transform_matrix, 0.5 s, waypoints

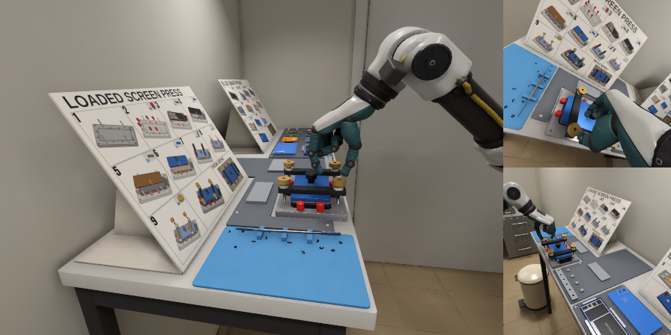R 593 -311 76, 0 0 -100, 92 -40 0, 19, tips 14 23 124, 15 69 125, 7 45 62, -10 42 56, -22 42 51. Base. Camera 719 171 240, 5 -95 -31, -100 -4 -6
matrix: 0.398 0.918 -0.004 0.593 0.918 -0.398 -0.002 -0.311 -0.003 -0.003 -1.000 0.076; gripper: 0.019; thumb: 0.014 0.023 0.124; index: 0.015 0.069 0.125; middle: 0.007 0.045 0.062; ring: -0.010 0.042 0.056; little: -0.022 0.042 0.051
base: 0.000 0.000 0.000

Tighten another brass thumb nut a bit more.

matrix: -0.269 0.963 -0.001 0.648 0.963 0.269 -0.001 -0.397 -0.001 -0.001 -1.000 0.078; gripper: 0.018; thumb: 0.014 0.024 0.124; index: 0.015 0.070 0.125; middle: 0.007 0.043 0.072; ring: -0.010 0.040 0.062; little: -0.022 0.040 0.057
